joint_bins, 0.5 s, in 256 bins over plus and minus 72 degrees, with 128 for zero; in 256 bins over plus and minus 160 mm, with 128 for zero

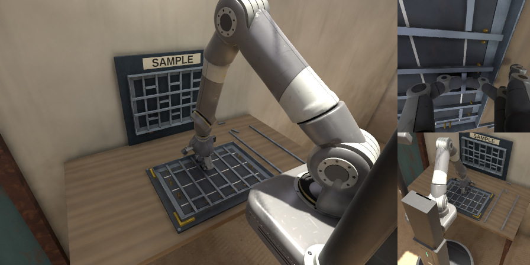R joints -23 44 -13 117 -2 13 7, 562 59 21, 17 -11 -98, 98 5 17, 3, tips 0 -14 157, 30 108 170, 0 12 159, -30 100 174. Torso joints 809. Base. Camera -111 457 680, 74 -41 -53, -47 -88 3

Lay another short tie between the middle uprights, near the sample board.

150 127 145 129 130 124 119 0 128 128 128 128 128 128 128 128 128 128 128 128 128 128 128 128
